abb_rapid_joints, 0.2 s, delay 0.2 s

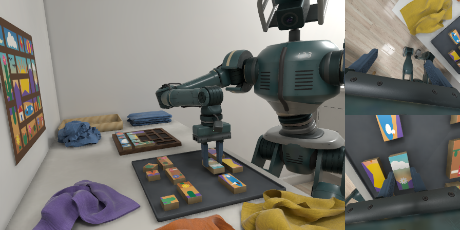R joints 70 38 -78 113 -105 95 13, 400 -121 38, 1 0 -100, 87 -50 0, 36. L joints 135 58 -110 106 -62 103 -133, 394 282 295, 0 0 -100, 0 -100 0, 110. Torso joints 330. Base. Camera 1042 314 338, -72 -67 -18, -67 74 -6
T_ROB_R: MoveAbsJ [70.4,37.7,-78.3,113.1,-104.6,95.1,13.1], vmax, fine, tool0;
T_ROB_R: g_MoveTo 36.0;
T_ROB_L: MoveAbsJ [135.4,58.0,-109.6,105.8,-62.3,102.6,-133.2], vmax, fine, tool0;
T_ROB_L: g_MoveTo 110.0;
Set_torso [330.0];
Set_base [0.0,0.0,0.0];

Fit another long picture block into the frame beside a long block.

T_ROB_R: MoveAbsJ [72.8,44.6,-74.1,118.1,-99.1,98.6,16.4], vmax, fine, tool0;
T_ROB_R: g_MoveTo 31.2;
Set_base [-0.2,0.0,0.0];
